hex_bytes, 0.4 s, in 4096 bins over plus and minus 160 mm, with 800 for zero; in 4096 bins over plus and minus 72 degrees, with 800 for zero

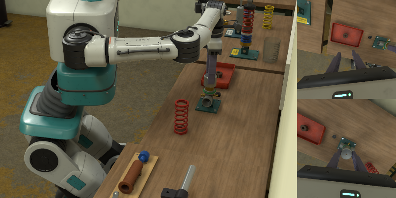R 230 811 1623, 0 100 0, 0 0 -100, 46. L 230 767 1863, 0 100 0, 8 0 -100, 46. Base. Camera 932, 0 49 87, 100 0 0

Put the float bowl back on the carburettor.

8007FF8E7800800800AE1800800800800800800A4A800800800
